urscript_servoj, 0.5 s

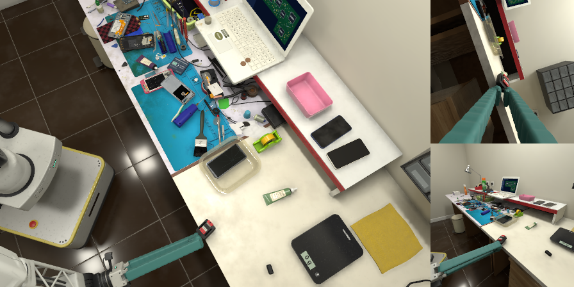R joints 28 42 124 -68 -82 -53, 975 -65 7, 78 62 -6, 30 -30 91, 6. Torso joints 164. Camera 1048 -115 1179, -8 35 -93, 96 27 1
servoj([0.4937, 0.7345, 2.1729, -1.1874, -1.4249, -0.9198])
rq_move(246)
set_torso([0.164])

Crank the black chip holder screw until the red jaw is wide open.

servoj([0.4920, 0.7855, 2.1780, -1.1534, -1.5411, -1.7259])
rq_move(255)
